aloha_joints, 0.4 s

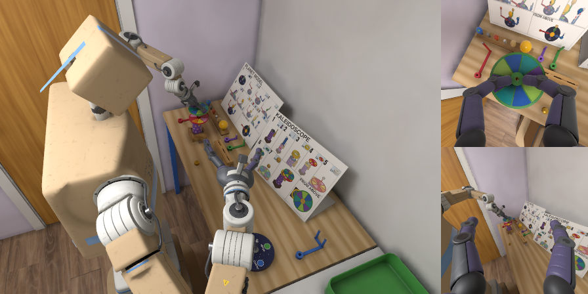R joints 27 62 -4 143 -39 11 -165, 325 -124 532, 33 94 -7, 92 -34 -21, 126, tips 0 -74 146, 0 74 147. L joints 93 72 -111 120 -64 -43 -111, 400 478 221, 49 30 -82, 46 -89 -5, 16, tips 0 21 130, 0 -11 131. Torso joints 616. Base. Camera 85 -648 1098, 26 67 -70, 94 -34 2
[1.616, 1.253, -1.939, 2.096, -1.113, -0.752, -1.932, 0.12, 0.000, 0.021, 0.130, 0.000, -0.011, 0.131, 0.467, 1.075, -0.061, 2.497, -0.678, 0.199, -2.887, 1.00, 0.000, -0.074, 0.146, 0.000, 0.074, 0.147, 0.616, 0.000, 0.000, 0.000]

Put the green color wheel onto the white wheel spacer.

[1.597, 1.270, -1.941, 2.084, -1.061, -0.750, -1.976, 0.01, 0.000, 0.014, 0.128, 0.000, 0.001, 0.123, 0.467, 1.075, -0.061, 2.497, -0.678, 0.199, -2.888, 1.00, 0.000, -0.074, 0.146, 0.000, 0.074, 0.147, 0.616, 0.000, 0.000, 0.000]
